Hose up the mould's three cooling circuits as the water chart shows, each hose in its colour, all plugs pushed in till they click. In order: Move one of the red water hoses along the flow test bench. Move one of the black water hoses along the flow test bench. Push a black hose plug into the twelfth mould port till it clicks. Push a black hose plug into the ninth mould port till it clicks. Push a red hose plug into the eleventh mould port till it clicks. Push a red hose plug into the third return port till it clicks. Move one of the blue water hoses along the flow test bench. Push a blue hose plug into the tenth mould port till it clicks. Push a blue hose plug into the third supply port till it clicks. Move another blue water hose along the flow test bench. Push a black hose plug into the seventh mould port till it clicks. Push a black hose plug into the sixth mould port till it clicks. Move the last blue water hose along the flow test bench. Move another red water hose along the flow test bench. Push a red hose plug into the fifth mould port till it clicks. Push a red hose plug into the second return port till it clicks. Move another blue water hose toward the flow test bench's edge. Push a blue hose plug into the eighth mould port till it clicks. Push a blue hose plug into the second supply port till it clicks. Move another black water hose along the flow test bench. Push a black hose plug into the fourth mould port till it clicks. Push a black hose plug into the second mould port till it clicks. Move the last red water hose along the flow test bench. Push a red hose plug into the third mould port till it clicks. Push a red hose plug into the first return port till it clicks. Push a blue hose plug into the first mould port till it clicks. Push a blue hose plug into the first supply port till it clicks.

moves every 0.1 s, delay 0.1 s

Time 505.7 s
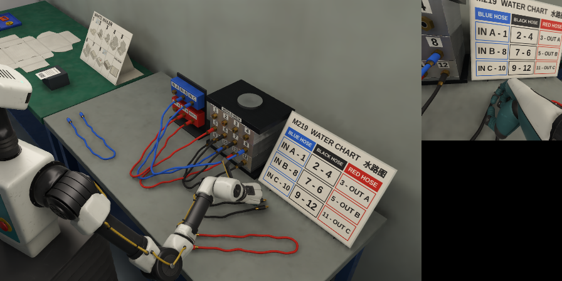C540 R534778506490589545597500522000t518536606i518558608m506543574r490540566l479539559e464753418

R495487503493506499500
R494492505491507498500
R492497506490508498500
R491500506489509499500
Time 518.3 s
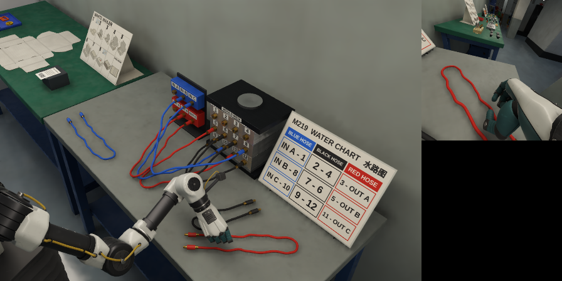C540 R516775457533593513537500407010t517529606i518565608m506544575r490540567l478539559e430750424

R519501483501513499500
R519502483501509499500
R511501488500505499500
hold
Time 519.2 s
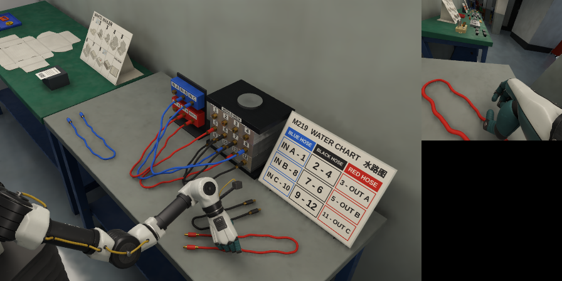C540 R523776451537593508523500403010t517529606i518565608m506544575r490540567l478539559e434746425

B510500507
B521501515
B531502522
B537502526
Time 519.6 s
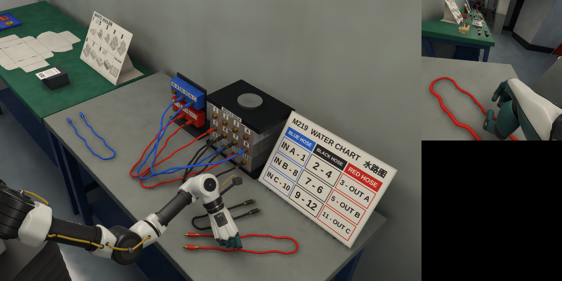C540 R525776460537593510526500403010t517529606i518565608m506544575r490540567l478539559e438746437

B541502529
B540502529
B537502526
B529502521
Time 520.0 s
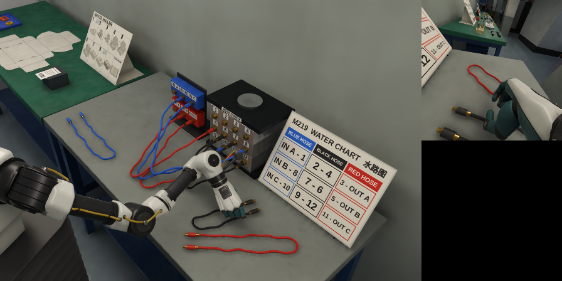C540 R529777493535593512534500406010t517529606i518565608m506544575r490540567l478539559e444746460

B519501514
hold
hold
hold
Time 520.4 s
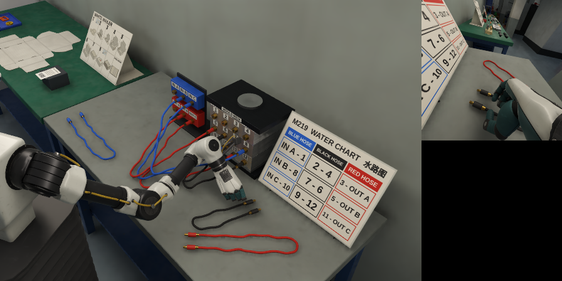C540 R529776506535593513537499407010t517529606i518565608m506544575r490540567l478539559e445746466

hold
hold
hold
hold
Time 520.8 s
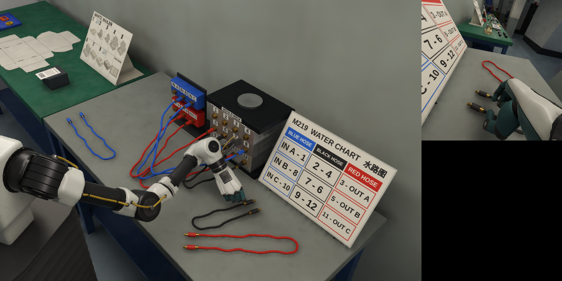C540 R529776505535593514537500407010t517529606i518565608m506544575r490540567l478539559e445746467

hold
hold
R504507498t500502500i500499500
R510516499498500499500t500503499i500497499m500500499r500500499
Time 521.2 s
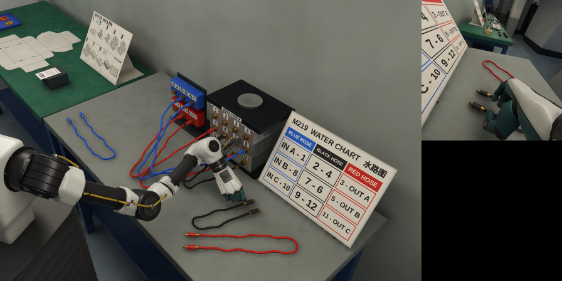C540 R529776505535593514537500407010t517529606i518565608m506544575r490540567l478539559e445745467

R512522500497501499500t500503500i500497500
R510521501496501498500t500504499i500496499r500500499
R505518501496500498500t500501501i500499501m500500501
R501515501496500498500t500502499i500497499m500500499
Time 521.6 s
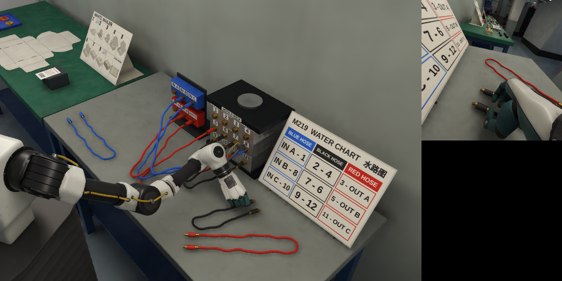C540 R534786505536593509536495407004t518533606i518561607m507544574r490540566l478539559e444743474

R499510500t500499500i500501500m500500501r500500501
R498505501499500499500i500501500
Rt500498501
hold
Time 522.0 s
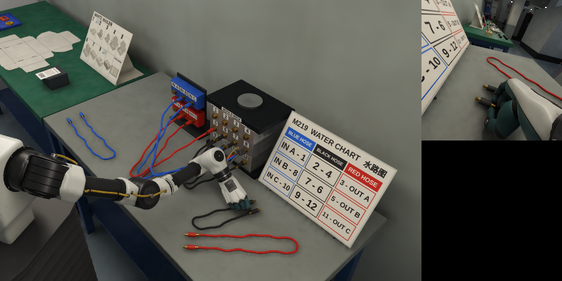C540 R535790505538592506536491407005t518533606i518562607m507544575r490540566l478539559e443742477

hold
Rt500504500i500495500
hold
R499499499t500502500i500500501
Rt500504498i501495497m500500498r500500498
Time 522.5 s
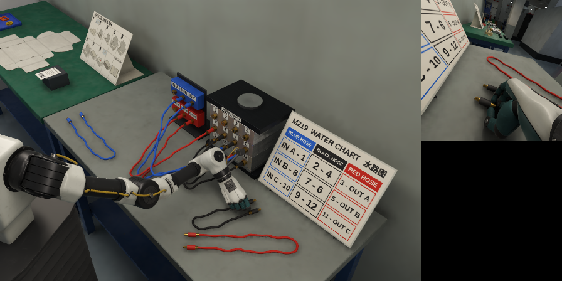C540 R534790505538592506536491407002t518535606i518559608m507544575r490540566l478539559e443742477

Rt501511494i502489493m500500497r500500497l501500497
Rt502516490i504484489m500500497r500500497
Rm500500497r500500497
Rt502517490i504483489m500500497r500500497l501500498
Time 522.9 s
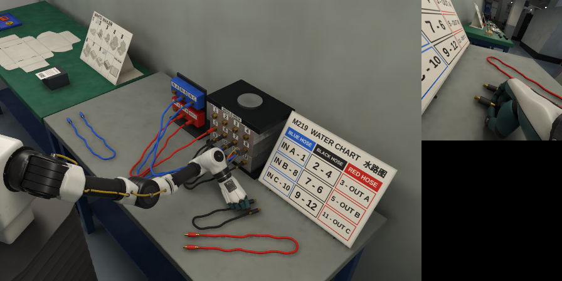C540 R535791505538592506536491407000t518536605i518558607m507544572r490540563l479539557e443741477

Ri503485491m500500497r500500497l500500498
Rm500500497r500500497l500500498
Ri503484491m500500497r500500497l500500498
hold
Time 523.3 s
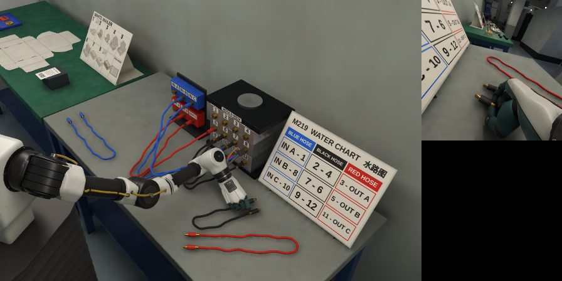C540 R535791505538592506536491407000t518537605i519558607m507544568r490540560l479539554e443741477

R499495500t502516490m500500497r500501498l500501498
R498492500
R499487499
R499484499t502517490m500501498r499501499l500501499
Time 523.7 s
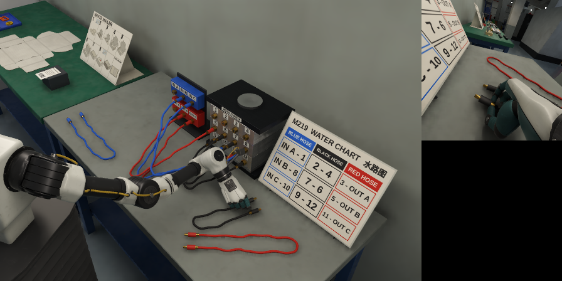C540 R534789505538592506536491407000t518537605i519557607m507544564r491541558l479540552e444742476

R499485499
hold
Ri503483490r500501499l500501499
hold
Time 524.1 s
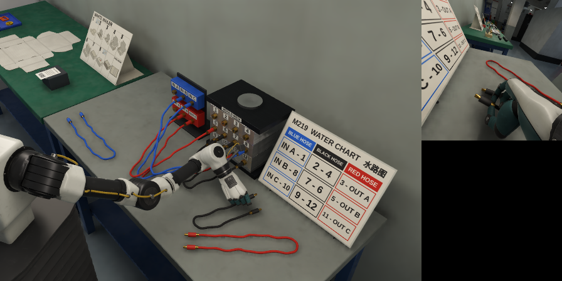C540 R535785505538592506536491407000t518537605i519557607m507545563r490542557l478541551e444742475

hold
hold
R495491499
R492483500
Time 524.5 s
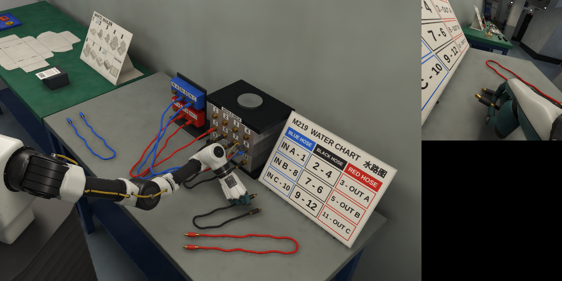C540 R534785505538592506536491407000t518537605i519557607m507545563r490542556l478542551e444742475

R488474506501498499500
R485468513502495498500
R482464521503491498500
R482463527504489497500
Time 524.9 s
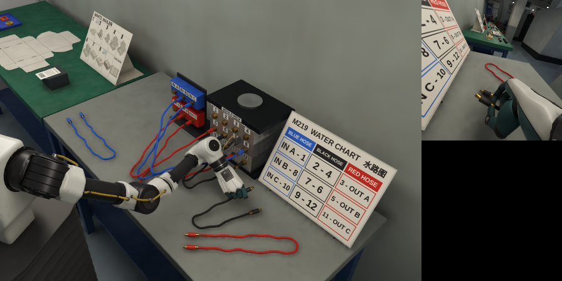C540 R530774509539592510541492409000t518537605i519557607m507545563r490542556l478542551e442745473

R482464529505489497500
R482464529506488497500
R483464528506488497500
R484467528505489497500
